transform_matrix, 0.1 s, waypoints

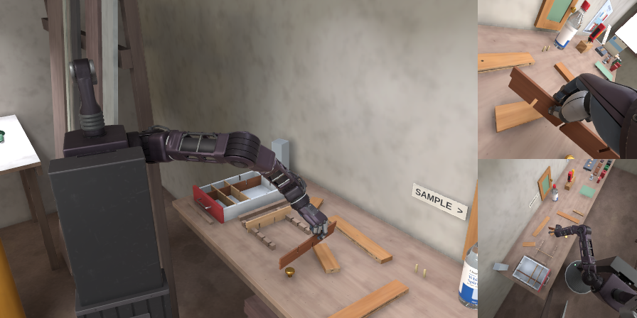R -130 -636 971, 5 -10 -99, -84 -55 1, 0, tips 14 36 104, 19 49 106, 3 47 105, -8 32 49, -18 34 44. Base. Camera -1212 -49 1796, 87 -27 -41, -31 -95 -5
matrix: 0.546 -0.837 0.045 -0.130 -0.831 -0.547 -0.095 -0.636 0.104 0.014 -0.994 0.971; gripper: 0.000; thumb: 0.014 0.036 0.104; index: 0.019 0.049 0.106; middle: 0.003 0.047 0.105; ring: -0.008 0.032 0.049; little: -0.018 0.034 0.044
base: 0.000 0.000 0.000

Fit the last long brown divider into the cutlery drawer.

matrix: 0.783 -0.618 0.073 -0.070 -0.614 -0.786 -0.076 -0.618 0.104 0.014 -0.994 0.972; thumb: 0.017 0.064 0.088; index: 0.017 0.036 0.101; middle: 0.004 0.033 0.097
